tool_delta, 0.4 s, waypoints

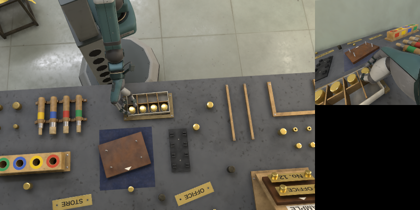R -103 1165 309, 61 62 -50, -63 0 -77, 16, tips 15 26 124, 15 68 125, 6 44 64. Base. Camera 1207, 1 96 27, 100 -1 0

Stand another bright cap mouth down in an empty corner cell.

R531499476500500500501t500500500i500499500m500500505 B500500500
